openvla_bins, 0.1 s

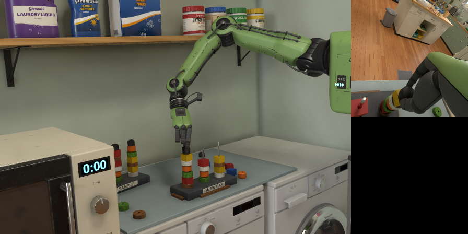R 38 104 1329, 5 99 16, 7 16 -98, 15, tips 14 25 124, 15 65 126, 7 44 70, -10 41 62. Base. Camera 508, -5 -98 -17

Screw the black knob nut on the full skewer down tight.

128 128 128 128 128 128 50 125 127 129 131 128 129 128 128 128 128 128 128 128 128 128
